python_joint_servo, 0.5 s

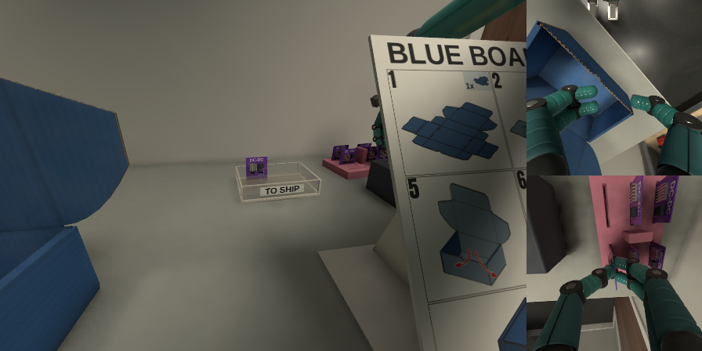R joints 84 118 -110 78 118 -58 3, 250 -737 938, 9 -8 -99, 81 -58 12, 0, tips 0 -6 145, 12 6 146, -12 7 146. L joints 97 60 -76 113 99 -86 -16, 411 138 997, 0 0 -100, -2 100 0, 40, tips 0 29 130, 12 -28 130, -12 -28 130. Torso joints 479. Base. Head -51 22. Camera 166 -73 1071, 58 -73 -37, -78 -62 0
right.servo_j([1.459, 2.067, -1.916, 1.358, 2.053, -1.016, 0.056])
right.gripper.move(0.000)
right.move_thumb(0.000, -0.006, 0.145)
right.move_index(0.012, 0.006, 0.146)
right.move_middle(-0.012, 0.007, 0.146)
left.servo_j([1.687, 1.048, -1.318, 1.971, 1.720, -1.508, -0.271])
left.gripper.move(0.040)
left.move_thumb(0.000, 0.029, 0.130)
left.move_index(0.012, -0.028, 0.130)
left.move_middle(-0.012, -0.028, 0.130)
torso.move(0.479)
base.move(0.000, 0.000, 0.000)
head.move(-0.899, 0.383)

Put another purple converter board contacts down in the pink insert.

right.servo_j([1.446, 2.051, -1.939, 1.356, 2.071, -0.981, 0.049])
right.move_thumb(0.000, 0.009, 0.137)
right.move_index(0.012, -0.006, 0.140)
right.move_middle(-0.012, -0.003, 0.141)
left.move_index(0.012, -0.029, 0.130)
